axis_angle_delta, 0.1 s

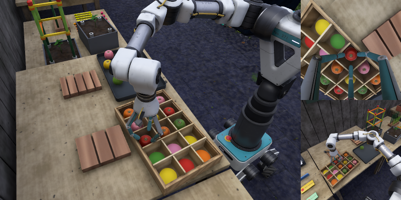R 679 -61 63, 0 0 -100, 21 -98 0, 48, tips 0 -30 199, 27 15 199, -26 15 199. Base. Camera 927 349 736, -38 -59 -71, -84 54 1

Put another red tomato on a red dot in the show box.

position: 0.1 0.1 0.2; rotation: -0.08 0.09 0.99 1.8; gripper: 4.7; thumb: 0.0 0.0 0.1; index: -0.2 -0.1 0.0; middle: 0.1 -0.1 0.0
